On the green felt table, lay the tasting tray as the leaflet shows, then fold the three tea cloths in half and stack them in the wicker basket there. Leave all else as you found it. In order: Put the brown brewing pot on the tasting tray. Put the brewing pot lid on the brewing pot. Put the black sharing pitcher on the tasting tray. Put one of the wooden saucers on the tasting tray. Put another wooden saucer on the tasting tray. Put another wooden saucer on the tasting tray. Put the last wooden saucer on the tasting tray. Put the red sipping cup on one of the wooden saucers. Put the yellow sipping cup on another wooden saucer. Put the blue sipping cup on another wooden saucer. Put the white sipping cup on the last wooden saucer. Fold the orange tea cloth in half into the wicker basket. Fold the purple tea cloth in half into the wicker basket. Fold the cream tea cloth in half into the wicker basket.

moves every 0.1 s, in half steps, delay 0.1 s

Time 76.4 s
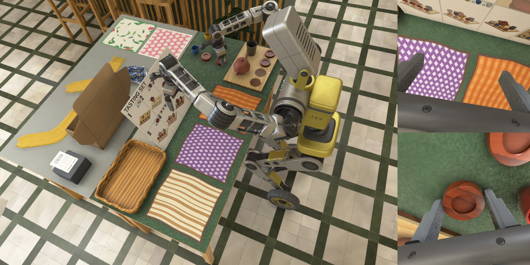C558 R504797548510599504467500594059e567730561 L453747442500600500540500592110e501704390

hold
R500500500500500500496
hold
R500500500500500500496
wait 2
R500480500
R500460500
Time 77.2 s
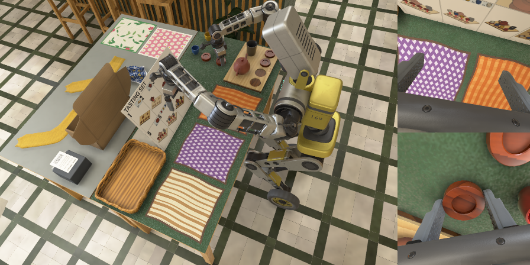C558 R504796548510599504467500594057e568729561 L453747442500600500540500592110e501704389

R507448499
R513450500
R515450501
R516450499
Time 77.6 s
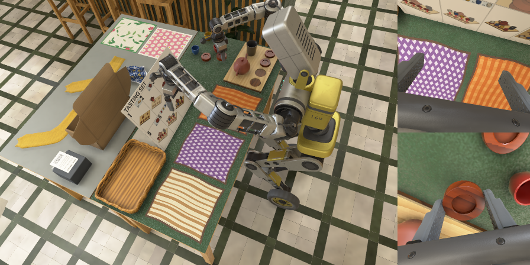C558 R506785548510599504467500594057e571725562 L453747442500600500540500592110e501704389

R516450499e516474499
R517452498
R530462498
R542472497
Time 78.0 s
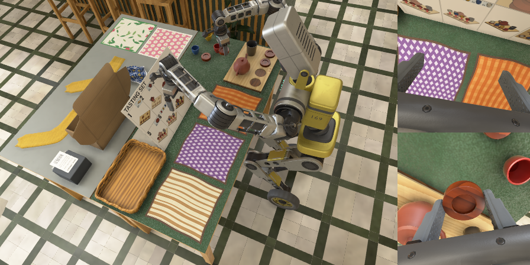C558 R510775548510599504467500594057e575721562 L453747442500600500540500592110e501704390

R547476497
R548478496
R549478497
R550480495
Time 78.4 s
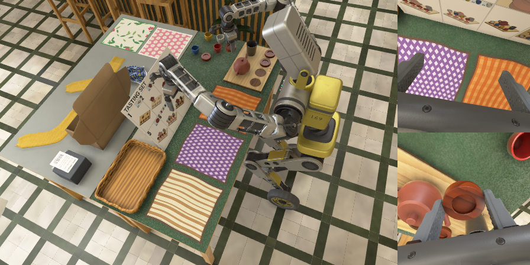C558 R522770547510599504467500594057e584720566 L453747442500600500540500592110e501704390

R557488482e546492511
R561494469
R565498462
R565500462
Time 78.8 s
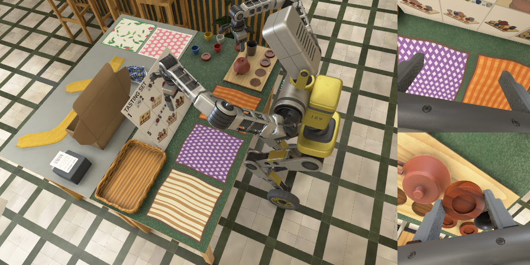C558 R533768542510599504467499594057e594719568 L453747442500600500540500592110e501704389

R567502463
R567500463
R565500462
R563502463
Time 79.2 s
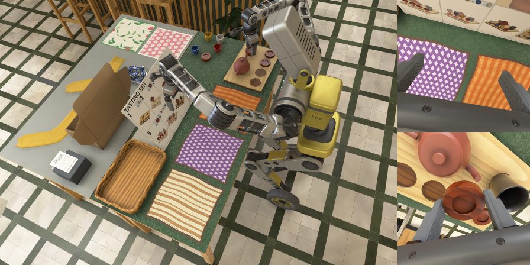C558 R548769534510599504467499594057e603721570 L453747442500600500540500592110e501704389

R545512465e522500500
R526520468
R516526470
R513526471
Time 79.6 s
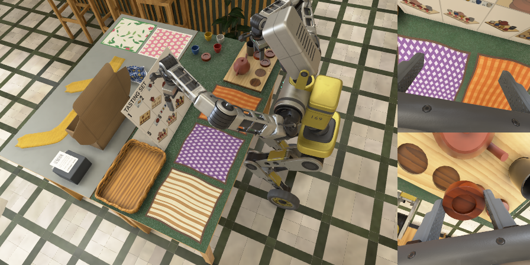C558 R555772527510599504467500594057e605722570 L453747442500600500540500592110e501704390

R513526471
R514528473
R509530482
R503532490
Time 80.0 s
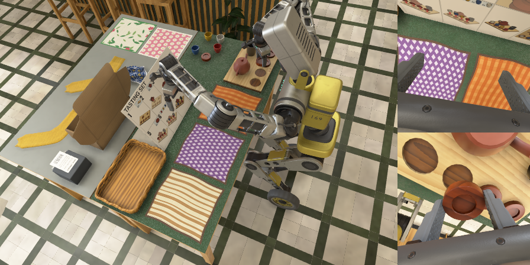C558 R557778521510599504467500594057e603722570 L453747442500600500540500592110e501704390

R500534496
R497534496
R499534497
R499534497
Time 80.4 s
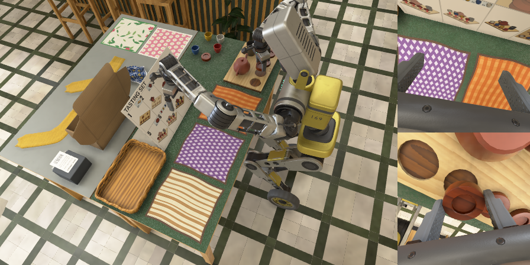C558 R557786520511599504467500594057e601725571 L453747442500600500540500592110e501704390

R499534497
R500532496
R499520497
hold
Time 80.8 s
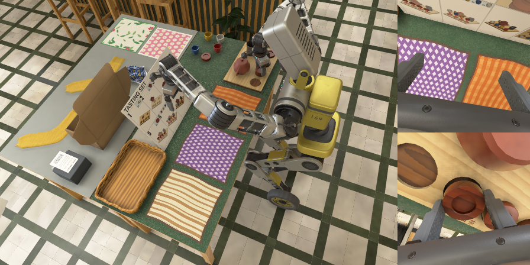C558 R557792520510599504467500594057e599727571 L453747442500600500540500592110e501704390

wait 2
R501502498
R501506498e500494500
R501508498
R500508500
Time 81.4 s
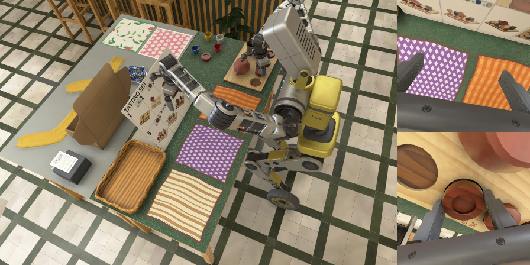C558 R557793520510599504467500594057e598726571 L453747442500600500540500592110e501704390

R500508500
R500508500
hold
hold
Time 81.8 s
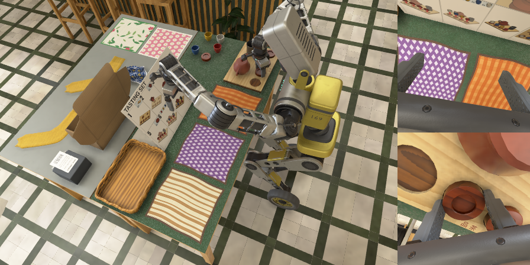C558 R557794520510599504467500594057e598727571 L453747442500600500540500592110e501704390

R500500500500500500514
hold
hold
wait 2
R500502500
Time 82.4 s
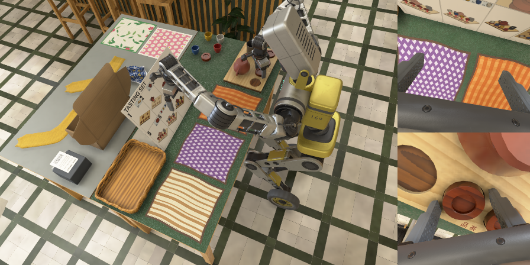C558 R557794520510599504467500594071e598727571 L453747442500600500540500592110e501704390

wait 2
R500486500
R500472500
R500464500
R500464500
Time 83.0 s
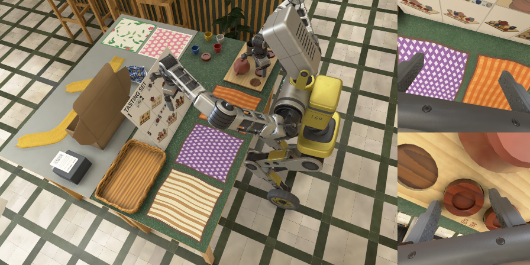C558 R557791520510599504467500594071e599725571 L453747442500600500540500592110e501704390

R499460502
R498456504
R497454505
R497454505
